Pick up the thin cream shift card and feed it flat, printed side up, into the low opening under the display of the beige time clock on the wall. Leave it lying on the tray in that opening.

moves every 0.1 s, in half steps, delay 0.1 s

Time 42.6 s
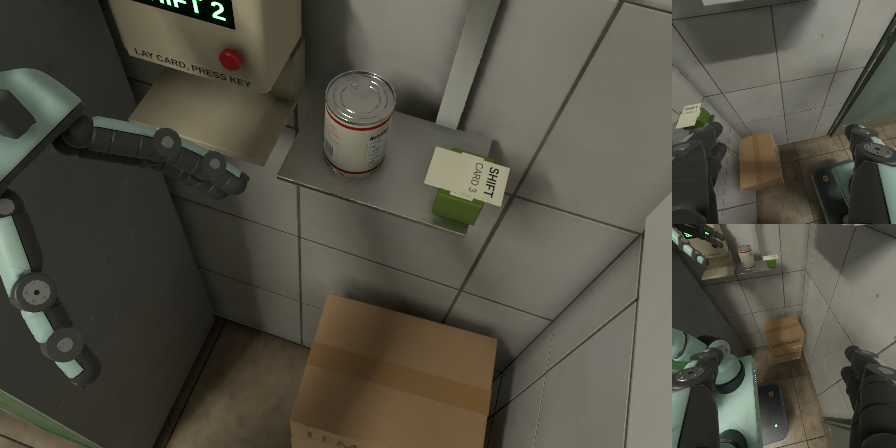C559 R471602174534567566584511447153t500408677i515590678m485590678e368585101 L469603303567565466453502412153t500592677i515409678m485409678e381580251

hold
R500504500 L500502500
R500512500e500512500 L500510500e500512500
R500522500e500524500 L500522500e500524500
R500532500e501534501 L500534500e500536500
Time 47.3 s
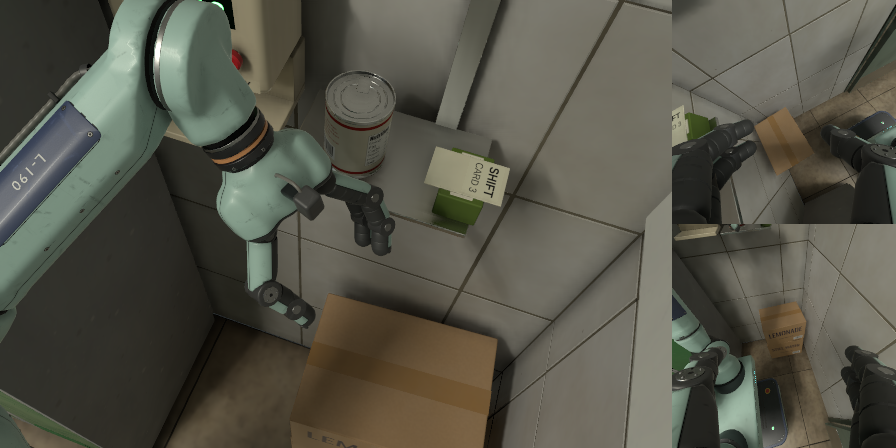C559 R471651174534567566584511447153t500408677i515590678m485590678e368635101 L511639321549585479433521429081t500557677i515455678m485455678e423627284

L568504515527502499500t500491500i500512500m500512500
L563506514525500497500t500490500i500512500m500512500
L559508512527496496500t500490500i500512500m500512500
L554508512528494495500t500489500i500506500m500506500
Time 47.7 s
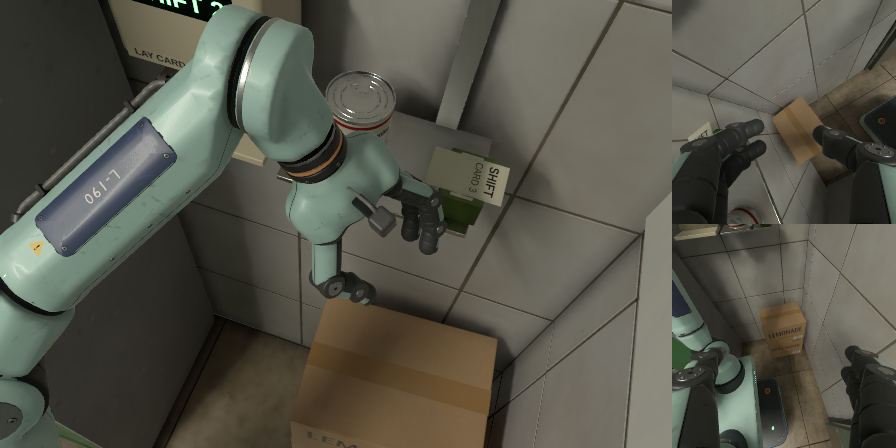C559 R471651174534567566584511447153t500408677i515590678m485590678e368635101 L525640325549587495432534435056t500546677i515468678m485468678e430628287

L549508508526494495500t500489500i500506500m500506500
L544508508526492495500t500488500
L540506506526490492500t500488500
L535504505526488492500t500496499i500504499m500504499
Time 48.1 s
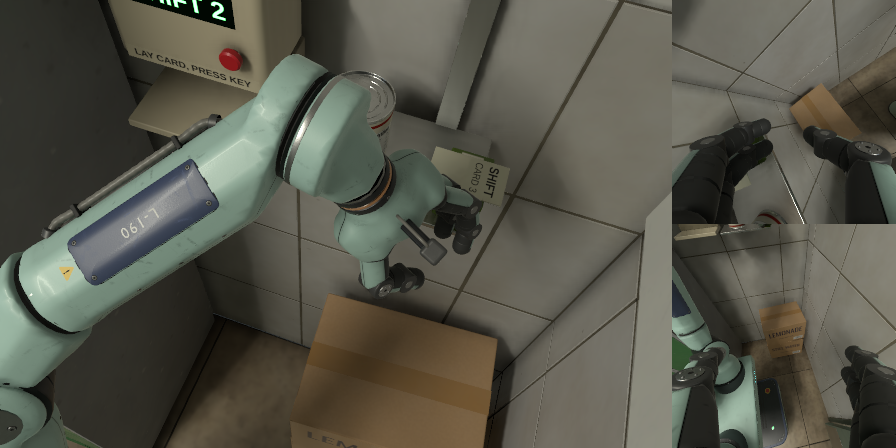C559 R471651174534567566584511447153t500408677i515590678m485590678e368635101 L535642327551585512436547439038t500535677i515475678m485475678e431628286

L531502506523486492500t500489496i500510497m500510497
L530502507521486493500t500497500i500501500m500501500
L528498506521486493500t500495499i500502499m500502499
L525496506521484493500t500501501i500495501m500495501
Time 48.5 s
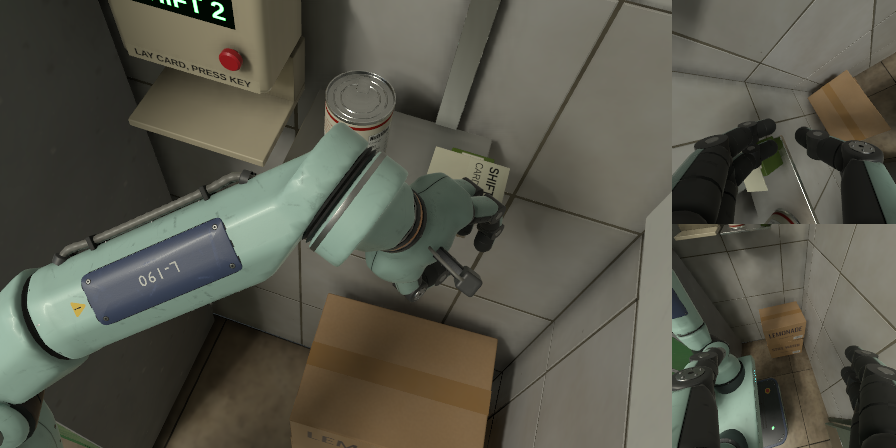C559 R471651174534567566584511447153t500408677i515590678m485590678e368635101 L543642330553578533445561443022t500524676i515481677m485481677e430627284

L523496506520482492500
L521496507520482492500t500501501i500497501m500497501
L520494506520482492500
L518492504518482493500
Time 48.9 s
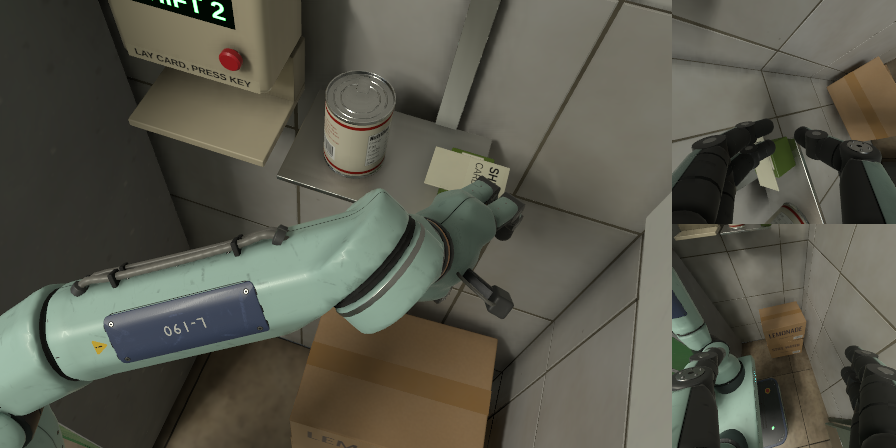C559 R471651174534567566584511447153t500408677i515590678m485590678e368635101 L548641332551569551456572447026t500525676i515477678m485477678e431627284

L517490506517482492500
L515488507517480492500
L514488509517480495500
L514486509517480495500
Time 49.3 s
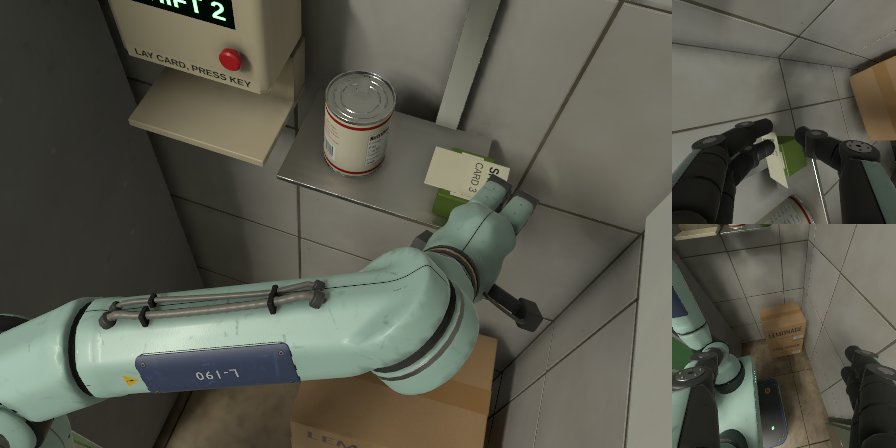C559 R471651174534567566584511447153t500408677i515590678m485590678e368635101 L551638333547559566468581451026t500525677i515477678m485477678e436628285

L514486509516480493500
L513486507516478493500
L513486507516478493500
L513484507517478495500
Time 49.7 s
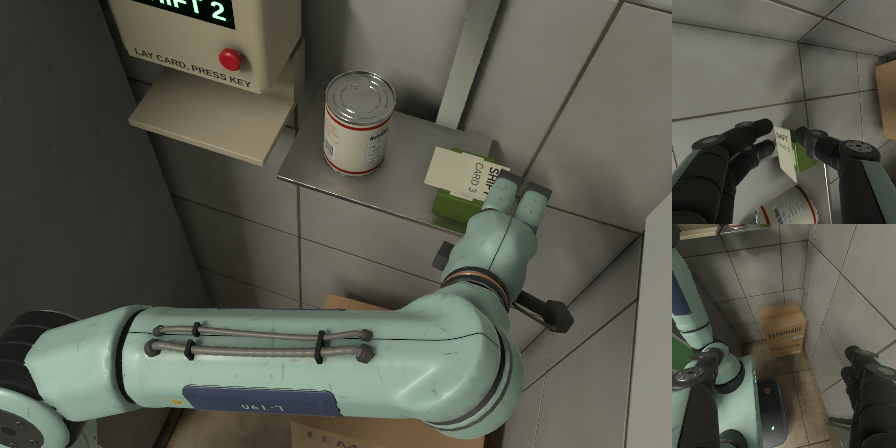C559 R471651174534567566584511447153t500408677i515590678m485590678e368635101 L553635335539550577477587456026t500525677i515477678m485477678e442630287

L511484509516478496500
L511486509514478495500
L511486509513480496500
L508488506511484497500
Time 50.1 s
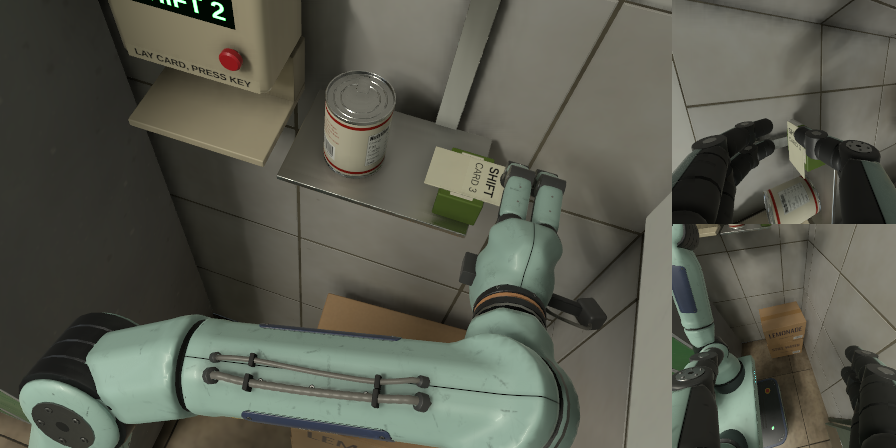C559 R471651174534567566584511447153t500408677i515590678m485590678e368635101 L556631337527538588489592463026t500525677i515477678m485477678e456634287

L507490504509488497500
L503492503506490497500
L501496501504494499500
hold
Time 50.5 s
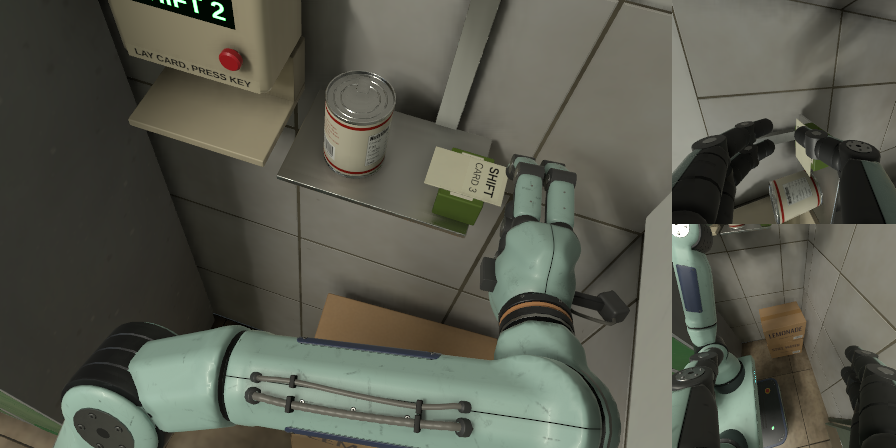C559 R471651174534567566584511447153t500408677i515590678m485590678e368635101 L557629338520534592493594467026t500525677i515477678m485477678e460636286

hold
hold
hold
L506506511500498500500
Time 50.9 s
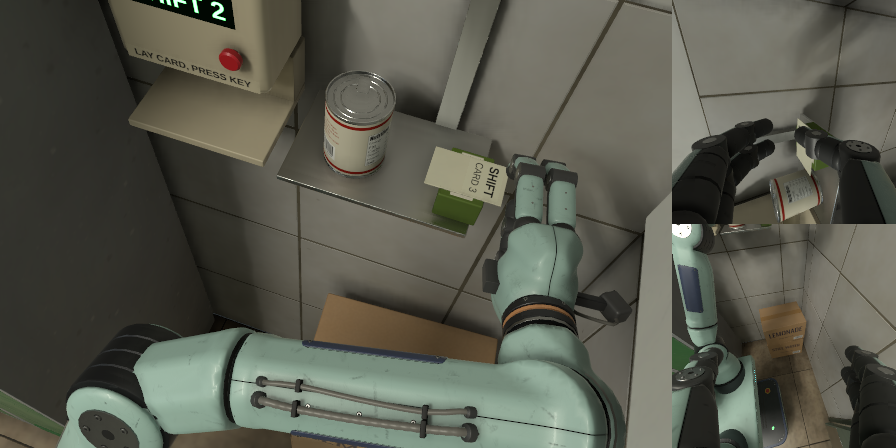C559 R471651174534567566584511447153t500408677i515590678m485590678e368635101 L557629338519532593494595468026t500525677i515477678m485477678e461636286

L512510524e518514510
L521518538500496500500e528520515
L522522546500494500500
R500500500 L518524538
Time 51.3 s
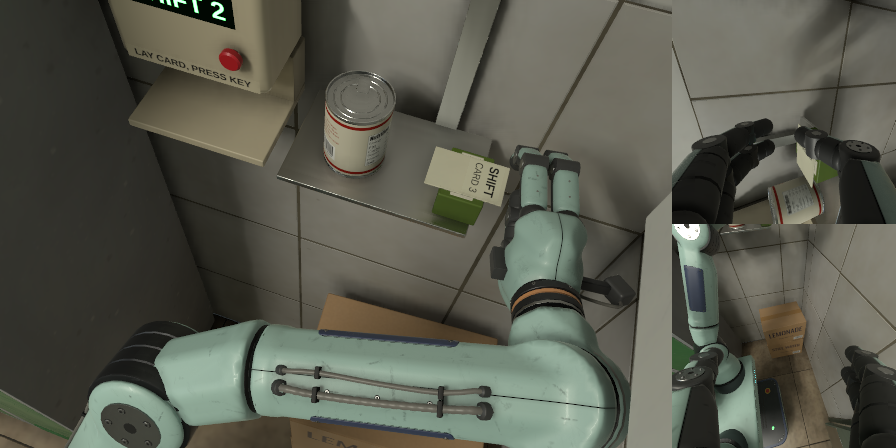C559 R471651174534567566584511447153t500408677i515590678m485590678e368635101 L561632346516533593495594468026t500525677i515477678m485477678e466640288

L510524527
L497518517
L486510511500500500500
L480504508
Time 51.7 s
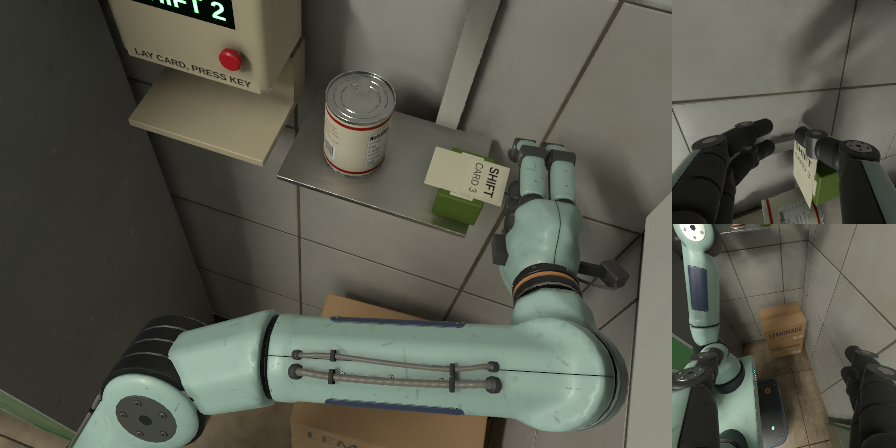C559 R471652174533567566584511447153t500408677i515590678m485590678e368635101 L561637350516533593495595468026t500525677i515477678m485477678e465640290

L479500507
L480498505500500500500
L482498504
L487486501
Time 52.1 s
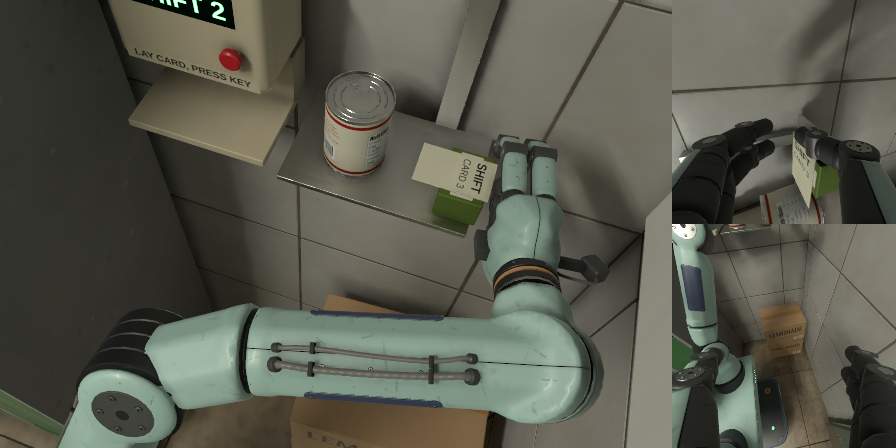C559 R471652174533567566584511447153t500408677i515590678m485590678e368635101 L556636351516532593495595468026t500525677i515477678m485477678e460638291

L492476494
L476480481503504500500
L455492471504510499500
L435502465504512499500
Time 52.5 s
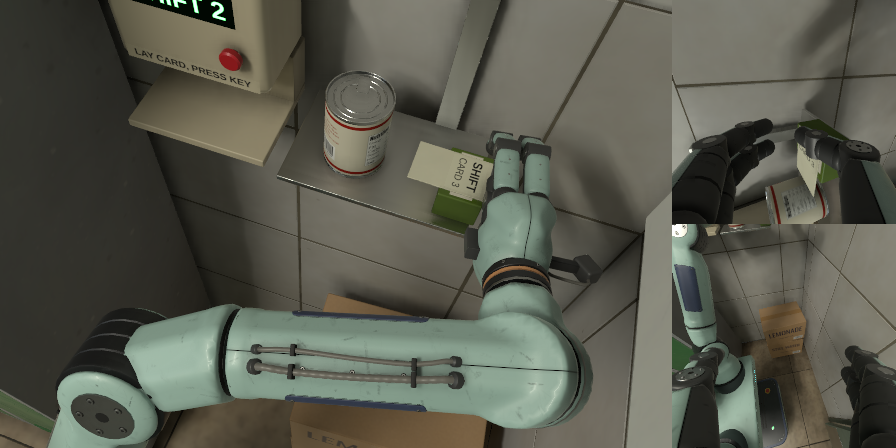C559 R471652174533567566584511447153t500408677i515590678m485590678e368635101 L551633348519531593494595470026t500525677i515477678m485477678e452634289

L428510464504514499500
L428524475507514499500
L428536489507512499500
L445540501504510499500
